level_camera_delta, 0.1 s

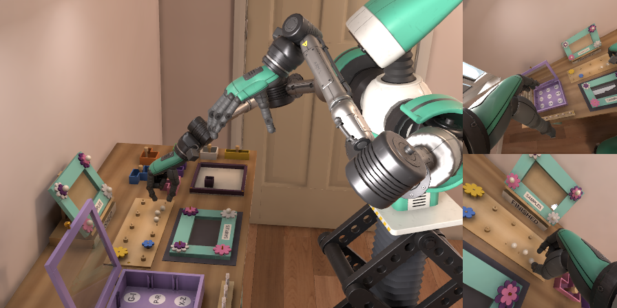R -173 768 1410, -3 100 -1, -100 -3 -1, 12, tips 15 27 124, 15 66 126, 7 43 74, -10 40 66, -22 39 59. L 33 429 1083, 0 100 0, 99 0 15, 96, tips 15 12 123, 21 -106 124, 4 -106 125, -13 -107 122, -28 -104 102. Camera 1617, 1 41 91, 100 -2 0

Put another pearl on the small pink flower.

R499507501500500501499t500500500i500500500m500501500r500500500l500500500 L500500500
